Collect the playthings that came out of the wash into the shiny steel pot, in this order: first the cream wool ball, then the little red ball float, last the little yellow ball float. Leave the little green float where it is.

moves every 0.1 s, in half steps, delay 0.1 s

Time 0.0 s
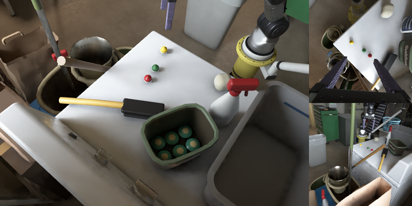C560 R518622400500600500513500401080e586569422

hold
R514510493
R536524484500498500500
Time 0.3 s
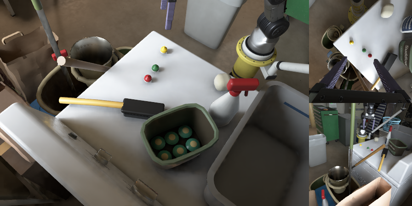C560 R518622400500600500513500401080e586569422

R561536474500496500500
R577544468500494500500
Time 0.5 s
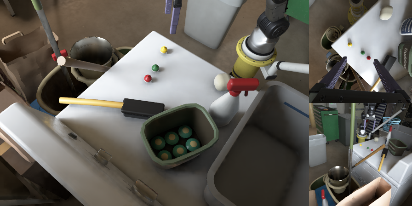C560 R523626398500600500514500401080e590568423

R585550465500494500500
R589552462500494500500
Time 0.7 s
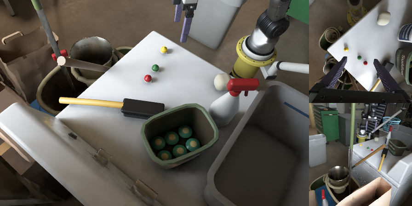C560 R532631394500600500517500401080e597565423

R589552462
R588554464498496499500
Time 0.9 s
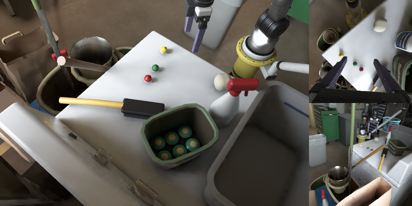C560 R542637390499600500519501402080e604563424

R588554464498494499500
R589554462499494497500
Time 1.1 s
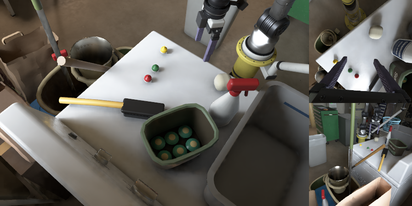C560 R554644385499600500521500402080e611561425

R583552464501494498500
R575550467500496500500
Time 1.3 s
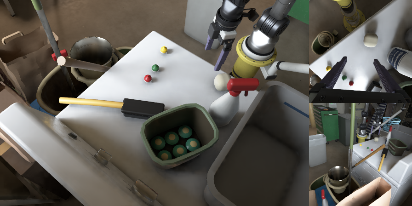C560 R563650381500600501523501403080e614561425

R564544473498496499500
R550536479
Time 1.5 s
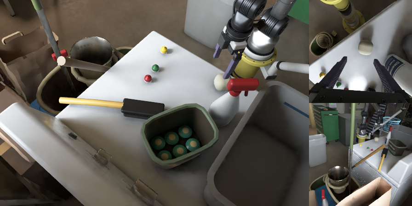C560 R569654378499600500524501403080e616561425

R530522488
R513508495
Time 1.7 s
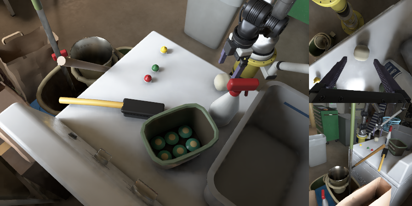C560 R573658376500600500525500403080e617561424

R503502499500498500500
hold
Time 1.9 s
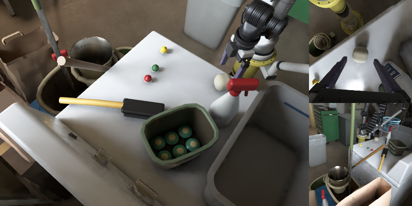C560 R574658376500600500525500403080e617561424

hold
R500514500
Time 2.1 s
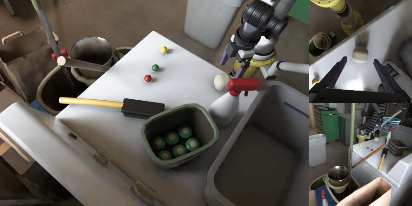C560 R574658376500600500526500403080e617561424

R500534500
R500550500
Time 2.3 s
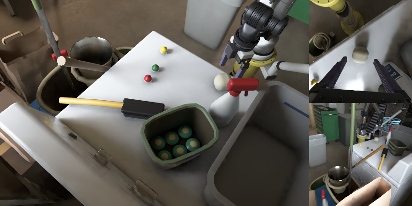C560 R574662376500600500526500403080e616562423

R500556500
R500552500
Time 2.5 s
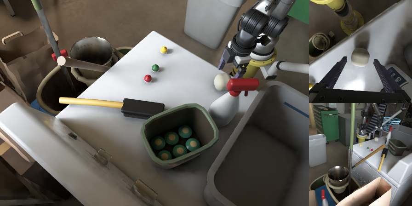C560 R574667376500600500526500403080e614562422

R500540500
R500524500
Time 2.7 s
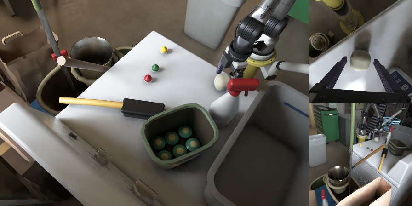C560 R574672376500600500526500403080e612563419

hold
hold
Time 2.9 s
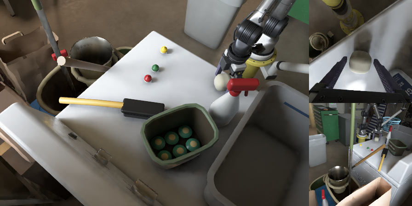C560 R574674376500600500526500403080e611564418

R500500500500500500463
hold
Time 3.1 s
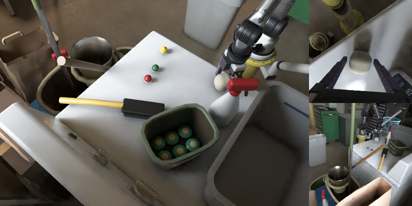C560 R574674376500600500526500403076e611564418

hold
hold
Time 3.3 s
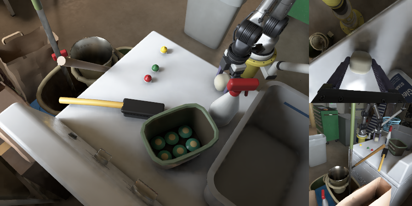C560 R574674376500600500526500403058e611564418

hold
hold
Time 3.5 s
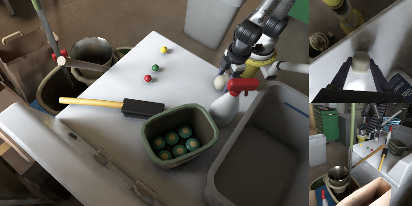C560 R574674376500600500526500403048e611564418

hold
R480482510500496500500
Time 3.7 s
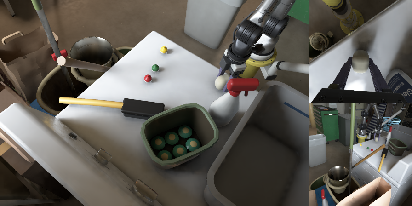C560 R574674376500600500526500403046e611564418

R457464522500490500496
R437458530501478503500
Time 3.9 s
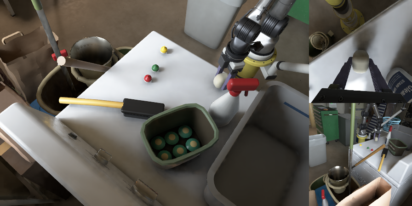C560 R570670378500600500529500404046e611563420

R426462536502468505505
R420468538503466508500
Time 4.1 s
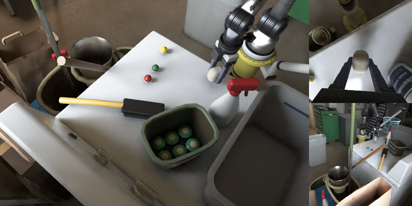C560 R564667381499600500537500407045e610563420

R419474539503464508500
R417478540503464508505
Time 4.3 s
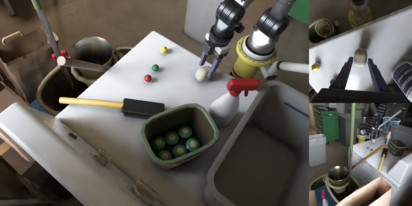C560 R553663386495600500552503415041e607563422

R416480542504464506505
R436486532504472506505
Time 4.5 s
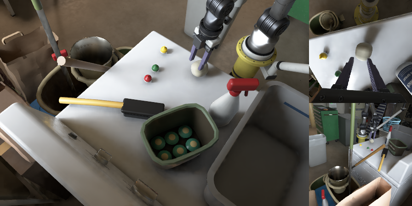C560 R546661390494600500560504420036e606564422

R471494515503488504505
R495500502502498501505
